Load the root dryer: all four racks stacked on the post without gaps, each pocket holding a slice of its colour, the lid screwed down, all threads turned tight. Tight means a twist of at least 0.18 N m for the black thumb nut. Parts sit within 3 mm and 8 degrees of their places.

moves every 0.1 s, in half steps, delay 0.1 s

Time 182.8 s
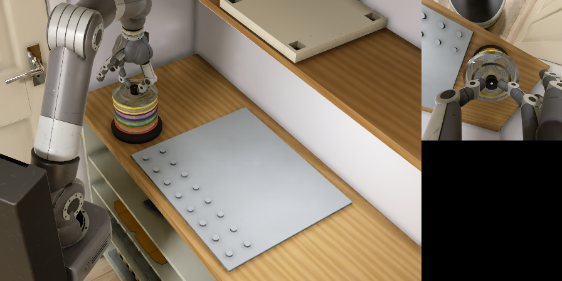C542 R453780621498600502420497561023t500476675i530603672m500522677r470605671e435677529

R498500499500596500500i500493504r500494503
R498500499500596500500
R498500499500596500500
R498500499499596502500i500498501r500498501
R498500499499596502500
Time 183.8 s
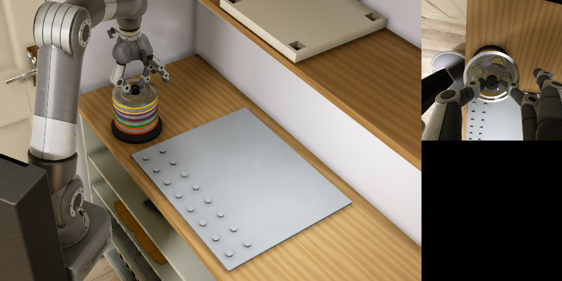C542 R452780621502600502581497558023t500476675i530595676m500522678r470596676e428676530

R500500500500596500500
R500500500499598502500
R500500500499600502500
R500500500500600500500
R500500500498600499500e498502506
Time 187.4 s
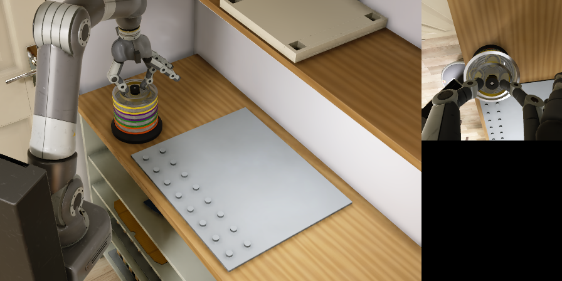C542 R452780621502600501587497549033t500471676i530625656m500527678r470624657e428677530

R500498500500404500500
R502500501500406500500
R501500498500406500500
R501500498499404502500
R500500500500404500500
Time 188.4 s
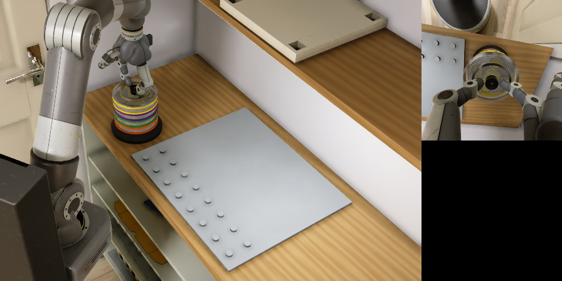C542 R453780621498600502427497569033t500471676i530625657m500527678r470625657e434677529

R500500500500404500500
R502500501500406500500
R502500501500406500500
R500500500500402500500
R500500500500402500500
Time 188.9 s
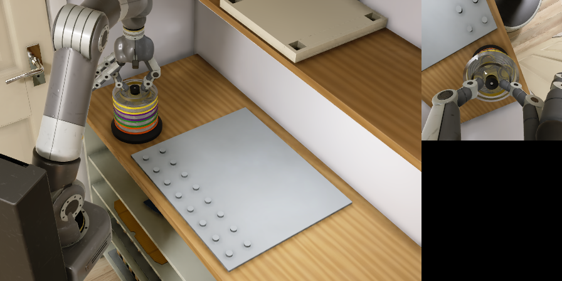C542 R453780621497600500402497482033t500471676i530625657m500527678r470625657e438678529

R500500500500412500500
R499500502500428500500t500501500m500498500
R500500500500456500500t500504500m500495500
R500502500500484500500
Rt500504500m500495500
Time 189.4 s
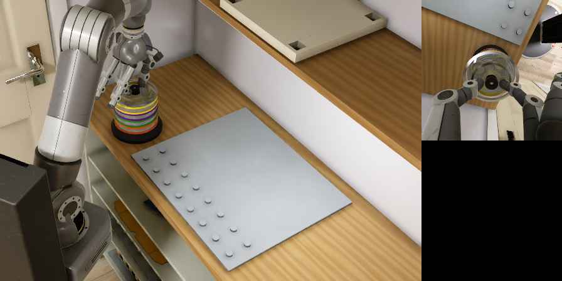C542 R453780621498600498437497422032t500471676i530625657m500527678r470625657e441679530

Rt500501500m500499500
R500500500500522500500t500503499i500498501m500493498r500497502
R500500500500550500500t500507498i500494505m500488496r500493506
R498500499500576500500t500509497i500492506m500485495r500493506
R500500500500592500500i500492506r500492506
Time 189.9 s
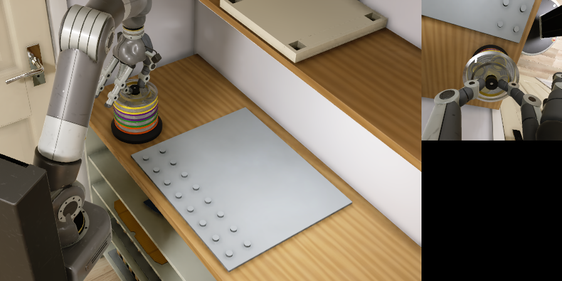C542 R453780621498600498426497432024t500474675i530622659m500522678r470622659e440679530

R500500500500598500500t500510497i500492506m500486495r500492506
R501500498500598500500i500492505r500492506
R501500498500596500500i500492505r500492505
R501500498500594500500i500492505r500492505
R500500500500594500500i500492505r500492505
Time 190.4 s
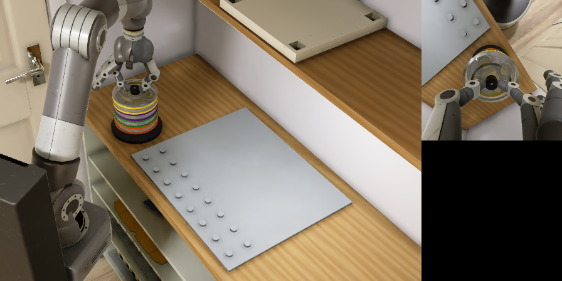C542 R453780621497600501402497518023t500475675i530610668m500522678r470610668e436678529

R500500500500596500500i500492505r500492505
R500500500500596500500i500492504r500492504
R501500498500596500500i500492504
R501500498500596500500
R498500499500596500500i500496502r500497501
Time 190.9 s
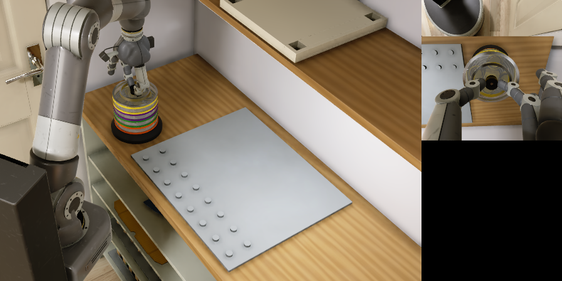C542 R452781621499600503448497585023t500475675i530599674m500522678r470599675e432677529

R500500500499596502500
R500500500499596502500
R498500499500596500500
R498500499500596500500
R500500500500596500500
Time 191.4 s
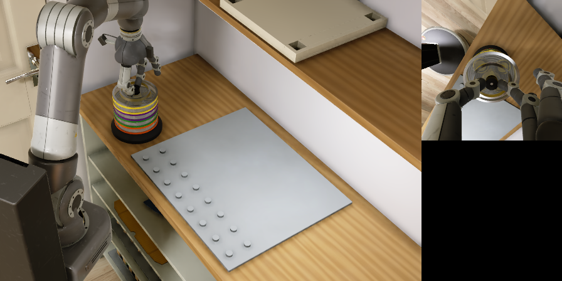C542 R452781621501600502546497589023t500476675i530595676m500522678r470595676e429676530

R500500500500596500500
R501500498500596500500
R501500498500596500500
R500500500500598500500
R500500500499600502500
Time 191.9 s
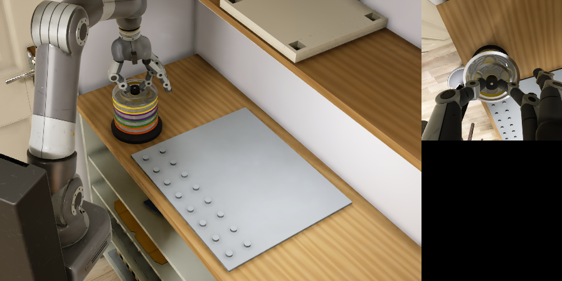C542 R453781621502600501599497515023t500476675i530595676m500522678r470595676e426677531

R500500500499600502500
R498500499498600499500
R498500499498600499500e496502505
R500500500500600500500
R501500498500600500500
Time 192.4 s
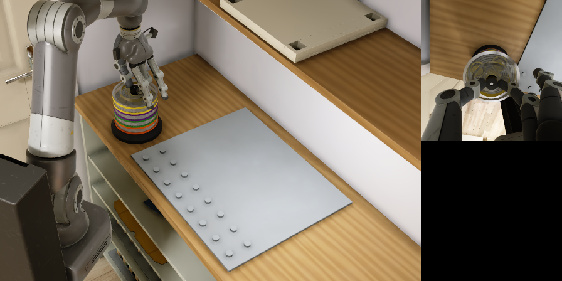C542 R453781621502600498575497434023t500476675i530595676m500522678r470595676e424678534

R500500497500600500500
R498500499500602500500
R501500498500602500500
R500500500500592500500
R498500499500576500500
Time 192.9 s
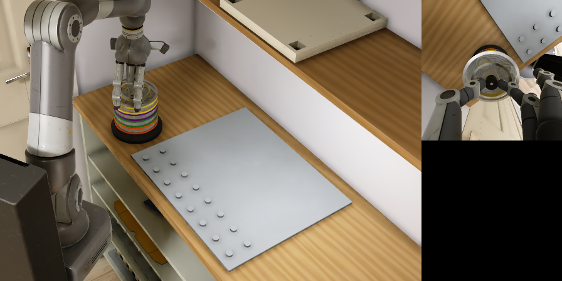C542 R453781621499600497476497403023t500476675i530595676m500522678r470595676e422678535

R500500500500550500500
R500500500500522500500
hold
hold
Rt500506498m500489496
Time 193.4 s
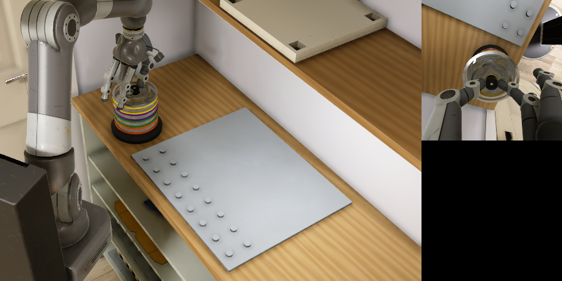C542 R453781621498600498440497420023t500476675i530595676m500522678r470595676e421678536

R500498500500494500500t500502499m500496499
R500498500500470500500t500499500m500501500
R500498500500442500500t500498500m500502500
R500498500500418500500t500497500m500503500
R500500500500404500500t500497500m500503500
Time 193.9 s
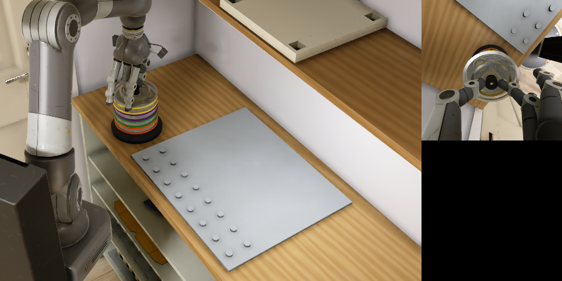C542 R453780621498600498460497408026t500474675i530595676m500523678r470595676e421678535

R498500499500400500500t500497500
R498500499500400500500
R500500500500400500500t500499500i500514493m500502500r500513493
R500500500502400501500i500520489r500517491
R498500499502400501500i500523486r500517490
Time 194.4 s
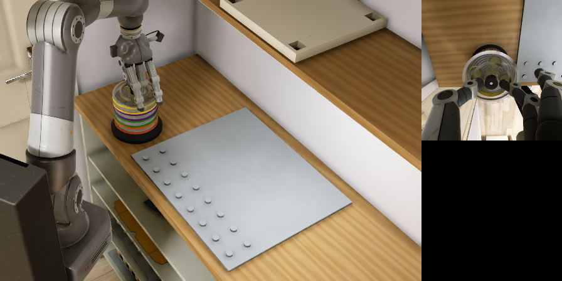C542 R453781621501600497552497415033t500471676i530597675m500526678r470597675e424678534

R500498500500400500500i500515489r500515489
R500498500500402500500i500511491r500513490
R500500500500404500500
R501500498500404500500i500503497
R498500499500404500500i500505496r500503498
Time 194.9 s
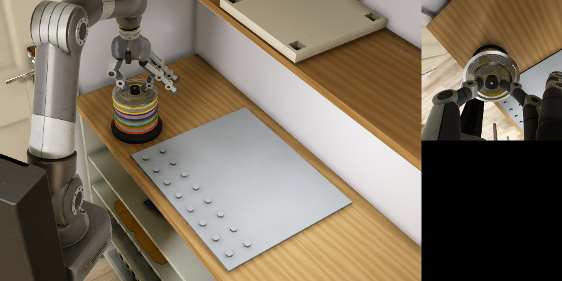C542 R453780621503600500600497504034t500471676i530620661m500528678r470622659e426677532

R498500499500404500500
R501500498500406500500i500503497r500501499
R501500498502406501500i500505496
R500500500502404501500
R500498500500404500500r500503497
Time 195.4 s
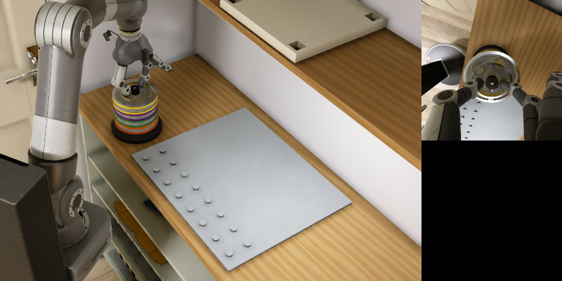C542 R452781621501600503556497583034t500471676i530620661m500528678r470622660e429676530

R501500498498404499500r500503497
R503500500500404500500
R503500500500406500500r500505496
R500500500500404500500
R500500500500404500500r500504496
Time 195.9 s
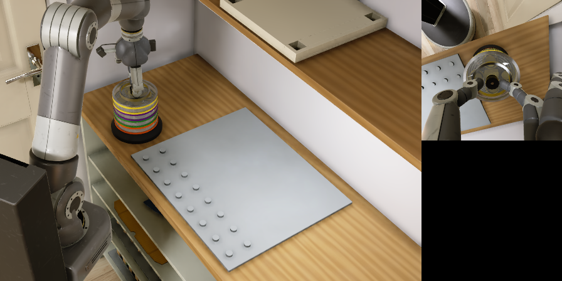C542 R453780621499600503475497597034t500471676i530623659m500528678r470621660e432677529

R500500500500406500500r500501499
R502500501500406500500
R502500501500404500500
R500500500500404500500
R500500500500404500500
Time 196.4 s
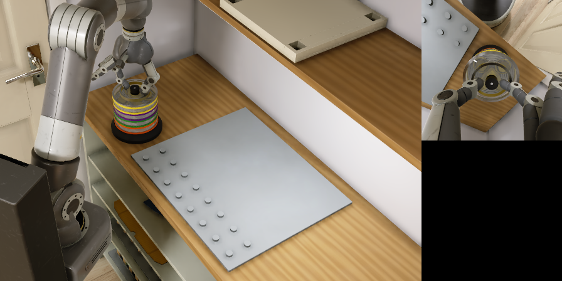C542 R453780621497600501404497529034t500471676i530623659m500528678r470625657e435677529

R500500500500404500500
R502500501500404500500
R502500501500402500500
R499500502500412500500
R500500500500428500500t500501500m500498500
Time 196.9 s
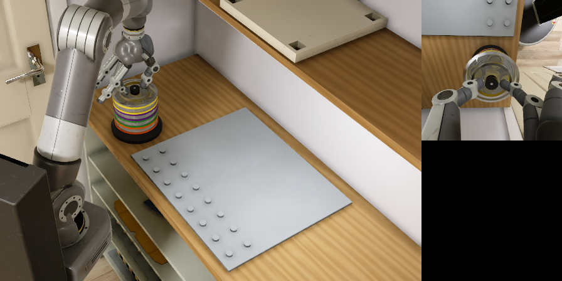C542 R453780621497600498421497439034t500471676i530623659m500528678r470625657e439678530

R500500500500454500500t500504500m500495500
R500502500m500495500
Rt500504500m500495500
Rt500501500m500498499
R500500500500522500500t500503499i500500499m500493498r500497502
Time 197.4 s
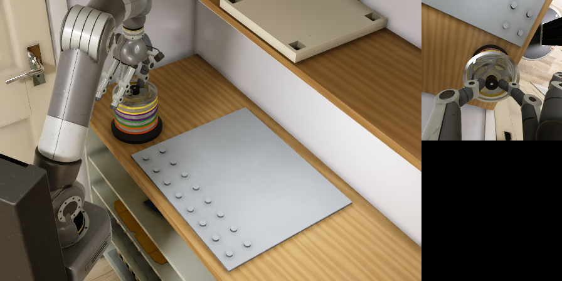C542 R453781621498600498440497420026t500474676i530623659m500523678r470625657e441679530

R500500500500550500500t500507498i500496503m500488496r500493506
R498500499500576500500t500509497i500492506m500486495r500493506
R500500500500592500500i500493506r500492506
R501500498500598500500t500509497i500495504m500486495r500492506
R501500498500598500500i500498502r500492506
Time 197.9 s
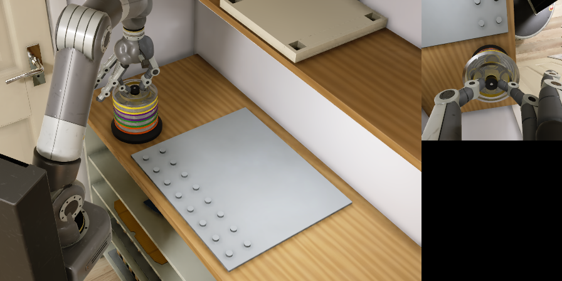C542 R453781621497600499404497471024t500475675i530611668m500522678r470616664e439678530

R500500500500596500500i500497502r500492505
R501500498500596500500r500492505
R501500498500596500500r500492505
R500500500498596499500r500492505
R500500500500596500500r500492504
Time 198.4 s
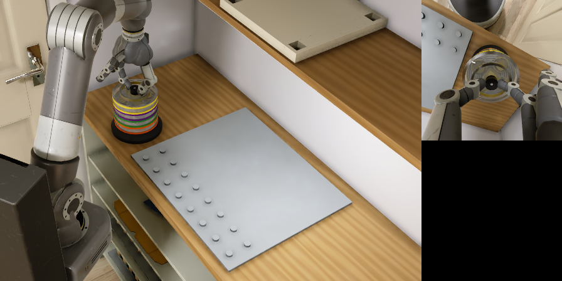C542 R453781621498600502415497553023t500475675i530607671m500522678r470606671e435677529

R501500498500596500500
R500500497500596500500
R500500500500596500500i500502499r500496501
R500500500500596500500
R501500498500596500500
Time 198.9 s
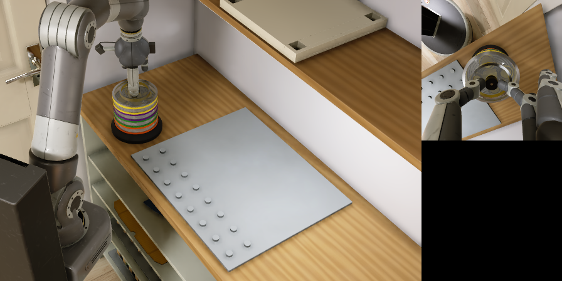C542 R452781621500600503502497600023t500475675i530607671m500522678r470596676e431677529

R501500498500594500500
R500500500500594500500
R500500500500596500500
R498500499500596500500
R498500499500596500500
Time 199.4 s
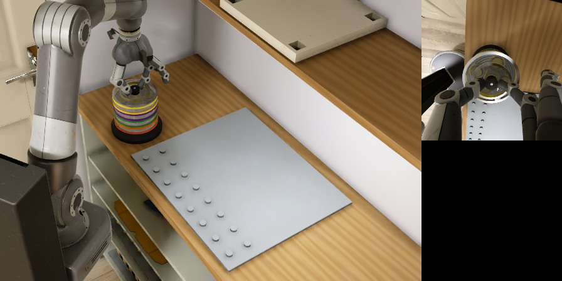C542 R453781621502600502581497558023t500475675i530608670m500522678r470594676e428677531

R501500498499596502500
R501500498499598502500
R500500500500600500500
R498500499500600500500
R498500499500600500500
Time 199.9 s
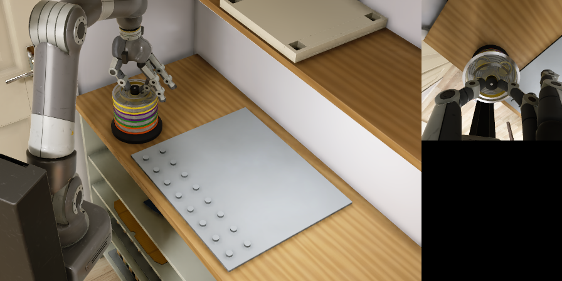C542 R453781621502600499594498467023t500475675i530608670m500522678r470594676e425677533

R500500500500600500500
R500500500500600500500e496502505
R500500500500600500500
R500500500500600500500
R500500500500600500500
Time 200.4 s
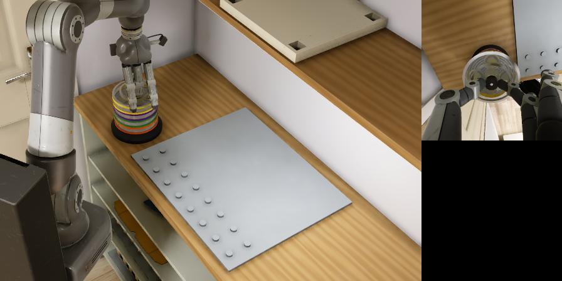C542 R453781621500600498525498403023t500475675i530608670m500522678r470594676e423678535

R500500500500600500500
R500500500500592500500
R501500498500576500500
R500500500500552500500
R500500500500522500500
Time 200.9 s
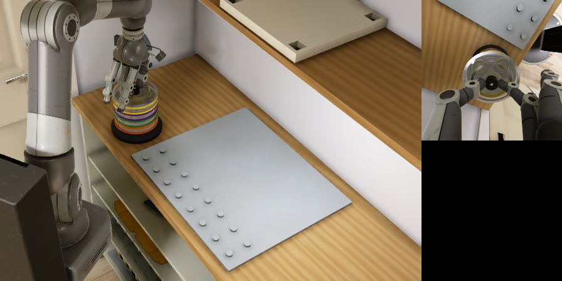C542 R453781621498600498444498417023t500475675i530608670m500522678r470594676e420678536

hold
hold
R500498500t500504499m500493498
R500498500500496500500t500499500m500499500
R500498500500470500500t500498500m500501500
R500498500500440500500t500497500m500503500
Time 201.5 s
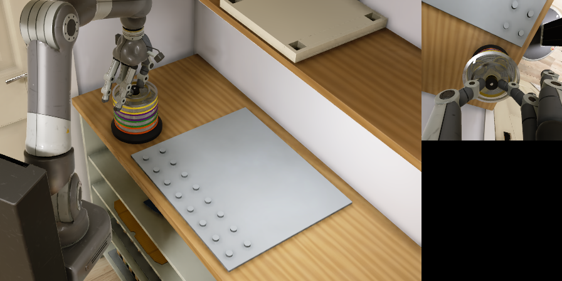C542 R453781621498600498444497417025t500474675i530608670m500523678r470594676e420678536

R500500500500418500500
R500500500500406500500t500498500i500501499m500503500r500502499
R500500500500400500500i500505496r500510495
R500500500500398500500i500507495m500502500r500512494
R500500500500398500500t500499500i500511492r500515492
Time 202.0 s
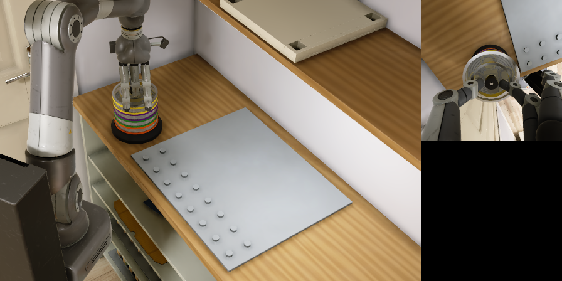C542 R453781621500600497526497404031t500471675i530610669m500526678r470599674e422678535

R498500499500400500500i500510492m500501500r500514491
R498500499500400500500i500508493r500513491
R498498499502400501500i500505495r500511492
R500498500502400501500i500505496
R501500498500402500500r500505496
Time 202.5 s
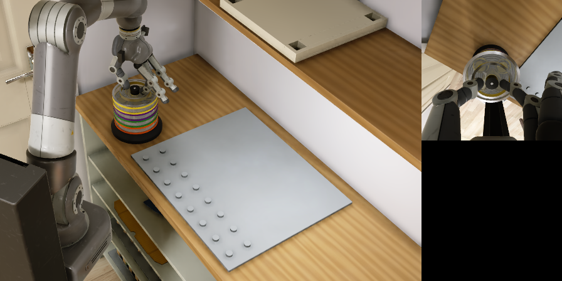C542 R452781621502600499591498459033t500471675i530618662m500527678r470617662e425677533

R500502500500404500500r500505497
R498500499500404500500i500505496
R501498498500404500500
R501498498500404500500i500502498
R500500500500404500500
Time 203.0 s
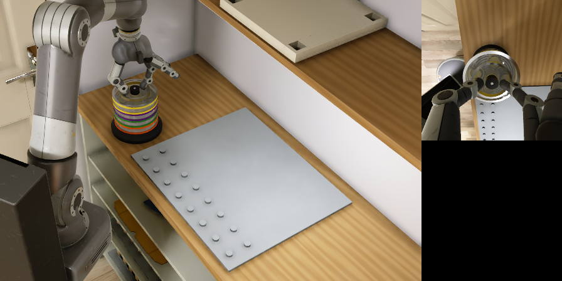C542 R453781621502600502581497559033t500471675i530624657m500527678r470624657e428677531

R500500500500404500500
R501500498500404500500
R501500498500404500500
R501500498500406500500
R500500500500414500500
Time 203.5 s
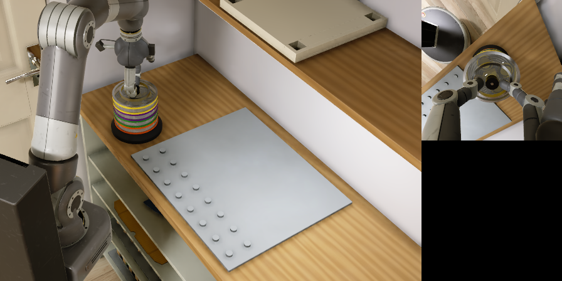C542 R452781621500600503500497600033t500471675i530624657m500527678r470624657e430676529

R500500500500428500500
R502500501500450500500t500504500m500495500
R500502500499478502500
R500502500m500495500
Rt500504501m500501500
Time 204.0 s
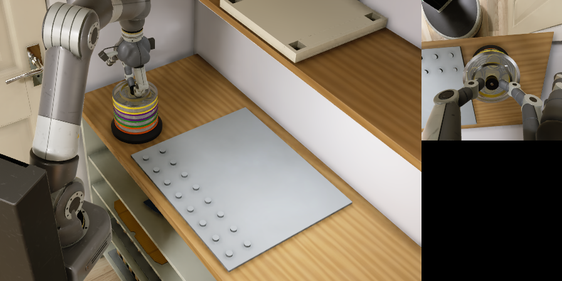C542 R453781621498600502454497589027t500474675i530624657m500524678r470624657e433677529

R501500498500516500500t500504501m500501500
R500500500500542500500t500503499m500493498
R497502500500566500500t500510496i500495504m500477492r500495505
R497502500500584500500t500519492i500493506m500465485r500493506
R498500499500594500500t500522490i500493506m500463482r500493506
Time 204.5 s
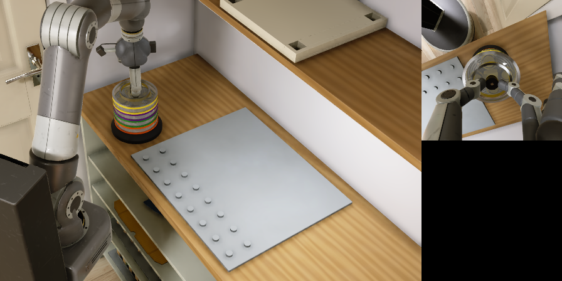C542 R453781621499600502490497600022t500476675i530622659m500522678r470623659e431677529

R498500499500596500500t500523490i500492506m500463482r500492506
R498500499500594500500i500492506r500492506
R500500500500594500500i500492506r500492506
R500500500500596500500i500492505r500492505
R500500500500596500500i500492505r500492505
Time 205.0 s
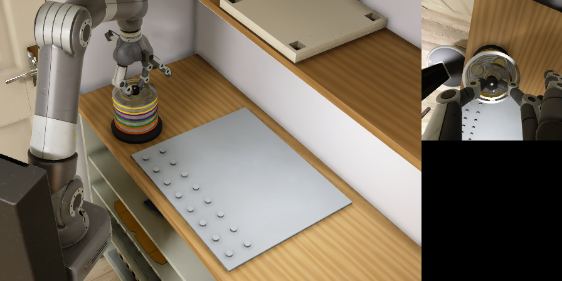C542 R453781621501600502574498567021t500477675i530611668m500521678r470611668e428677530

R500500500500596500500i500493504r500493504
R500500500500598500500i500492504r500493504
R500500500500600500500
R500500500500600500500i500494503r500495502
R500498500500600500500i500494502r500496502
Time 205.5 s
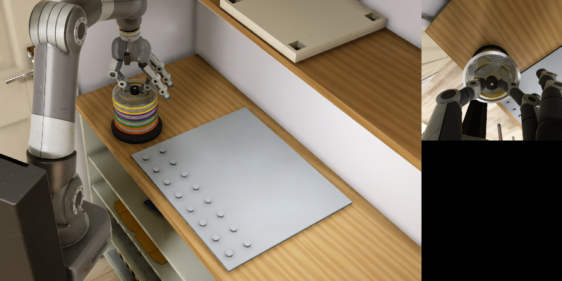C542 R453781621502600500598498479021t500477675i530600674m500521677r470601674e425677532

R500498500499600502500
R503500500499598502500i500497501r500496502
R503498500500582500500e499502504
R501498498500562500500
R503500500500536500500
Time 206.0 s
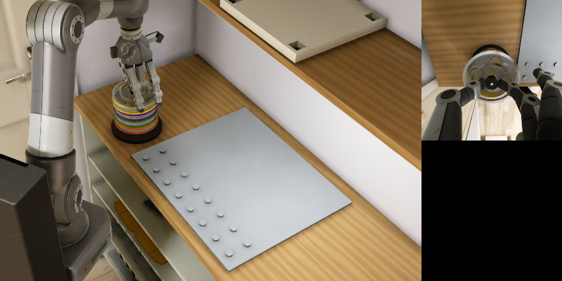C542 R453781621501600498549498413022t500477675i530595676m500521678r470595676e424678534

hold
hold
hold
hold
R501498498500532500500
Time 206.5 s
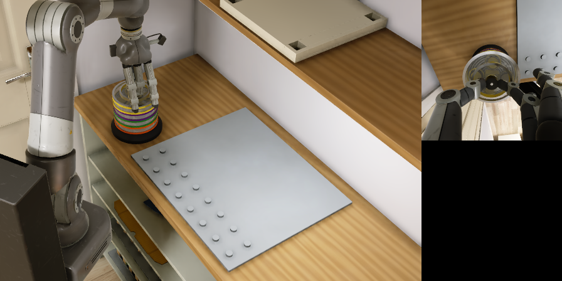C542 R453781621501600498540498408021t500477675i530594676m500521678r470595677e423678535

R501498498500562500500
R503500500500570500500
R503500500500564500500
R507500500498540499500
Rm500465483
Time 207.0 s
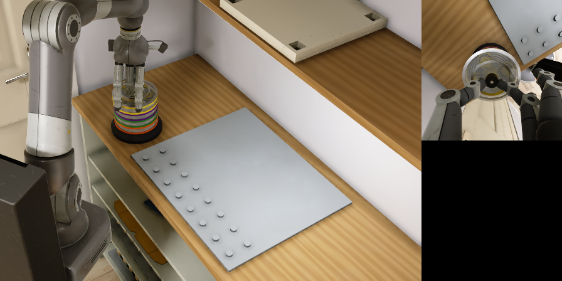C542 R451781621499600498495498400021t500476675i530594676m500520678r470595677e422678535

R512500497501504498500
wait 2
R512498497t500518493m500473488
Rt500506498m500490497
Rt500499500m500501500
R511496498t500498500m500502500
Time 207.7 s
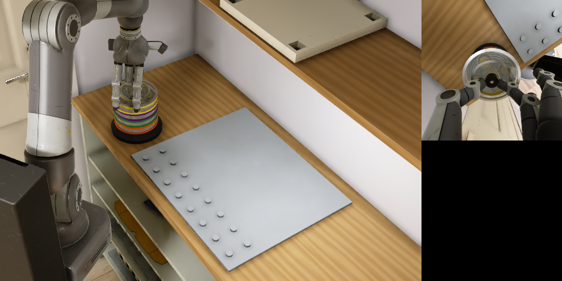C542 R451781621499600497489497401021t500476675i530594676m500521678r470595677e422678535

R508484499t500498500m500503500
R501468498t500501499m500499499
R486444489t500496500i500504498m500505500r500504498
R470430480t500487500i500517491m500514500r500516491
R452438467t500478500i500520489m500522500r500521488
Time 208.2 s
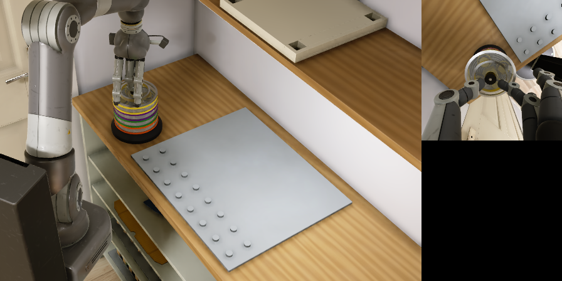C542 R452774620500600498488498401027t500473675i530595676m500524678r470595676e421677532

R441456458t500481500i500517490m500519500r500520487
R451474466i500514490r500514490
R467486478i500511492m500505500r500506495
R483494490i500508493r500505496
R495498496r500505496
